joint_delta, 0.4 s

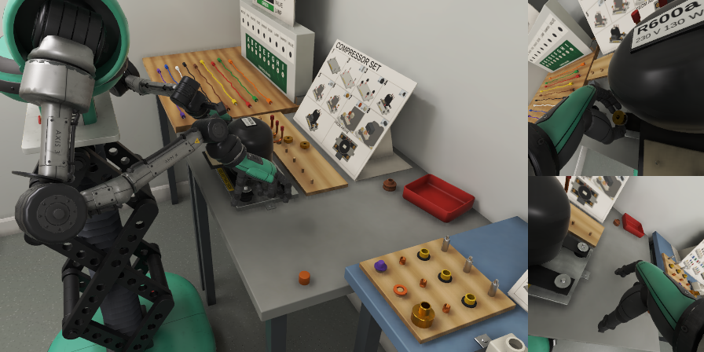R joints -25 33 -5 134 5 -69 38, 341 -250 879, 0 0 -100, 99 -17 0, 96, tips 15 -12 123, 23 102 126, 6 106 125, -10 40 66, -21 39 60. L joints 17 23 -62 116 -13 -105 91, 339 59 859, 0 0 -100, -84 -54 0, 32, tips 14 -23 124, 24 -70 125, 6 -70 125, -10 -40 66, -21 -39 59. Torso joints 356. Base. Camera 52 -1032 1485, 30 78 -55, 93 -36 -1

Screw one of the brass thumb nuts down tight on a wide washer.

R500500499499499501500500t500500500i500503499m500500500r500500500l500500500 L451381575425407401573489t501494500i500505500m500506500r500500500l500500499 B500500500
